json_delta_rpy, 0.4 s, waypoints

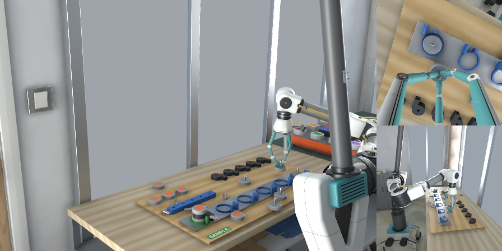R 591 -397 74, 1 0 -100, 1 100 0, 4, tips 0 -8 199, 7 4 199, -7 4 199. Base. Camera -555 967 742, 77 -58 -28, -60 -80 1

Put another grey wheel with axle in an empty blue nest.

{"arm": {"position": {"x": -62.4, "y": 59.7, "z": 5.7}, "rotation": {"roll": 0.4, "pitch": 0.2, "yaw": 0.0}, "grip": 0.00, "thumb": {"thumb_x": 0.0, "thumb_y": 9.2, "thumb_z": -3.4}, "index": {"index_x": -13.6, "index_y": -7.0, "index_z": -5.5}, "middle": {"middle_x": 13.3, "middle_y": -7.1, "middle_z": -5.4}}, "base": {"forward": 0.0, "left": -0.1, "turn_left": 0.0}}
